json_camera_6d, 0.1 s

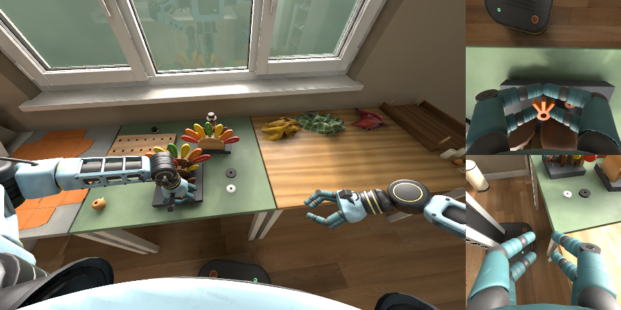R 255 178 497, -72 36 59, 11 -79 61, 23, tips 19 -20 131, 19 20 131, -19 20 131, -19 -20 131. L -201 175 617, 0 63 77, -99 9 -8, 0, tips 19 6 109, 19 -7 108, -19 -15 109, -19 16 109. Base. Camera 634, 0 -63 -78
{"right": {"position": [0.255, 0.178, 0.497], "rotation": [-0.684, -0.500, -0.531, 0.106, -0.789, 0.606], "gripper": 0.023, "thumb": [0.019, -0.020, 0.131], "index": [0.019, 0.020, 0.131], "middle": [-0.019, 0.020, 0.131], "ring": [-0.019, -0.020, 0.131]}, "left": {"position": [-0.201, 0.175, 0.617], "rotation": [0.121, 0.768, -0.629, -0.993, 0.094, -0.077], "gripper": 0.000, "thumb": [0.019, 0.006, 0.109], "index": [0.019, -0.007, 0.108], "middle": [-0.019, -0.015, 0.109], "ring": [-0.019, 0.016, 0.109]}, "base": [0.000, 0.000, 0.000]}

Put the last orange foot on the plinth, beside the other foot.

{"right": {"position": [0.255, 0.178, 0.497], "rotation": [-0.684, -0.500, -0.532, 0.106, -0.789, 0.605], "gripper": 0.023, "thumb": [0.019, -0.020, 0.131], "index": [0.019, 0.021, 0.131], "middle": [-0.019, 0.019, 0.131], "ring": [-0.019, -0.019, 0.131]}, "left": {"position": [-0.200, 0.177, 0.621], "rotation": [0.121, 0.769, -0.627, -0.993, 0.096, -0.074], "gripper": 0.000, "thumb": [0.019, 0.006, 0.107], "index": [0.019, -0.006, 0.108], "middle": [-0.019, -0.013, 0.108], "ring": [-0.019, 0.014, 0.108]}, "base": [0.000, 0.000, 0.000]}
